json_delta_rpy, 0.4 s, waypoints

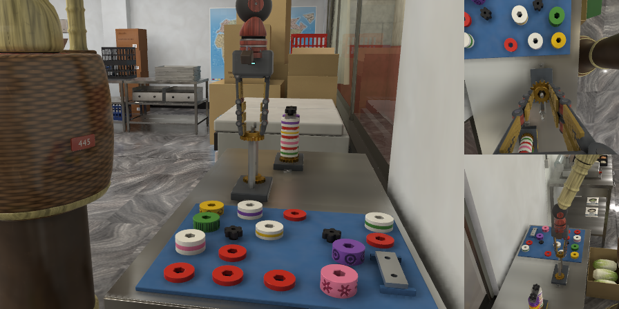R 450 304 177, 0 0 -100, -93 -37 0, 35. Base. Camera 935 -570 361, -51 82 -25, 85 53 0

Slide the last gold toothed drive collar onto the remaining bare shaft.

{"arm": {"position": {"x": -0.5, "y": 0.0, "z": -63.4}, "rotation": {"roll": 0.1, "pitch": -0.2, "yaw": 0.0}, "grip": 0.00}, "base": {"forward": 0.0, "left": -0.1, "turn_left": 0.0}}
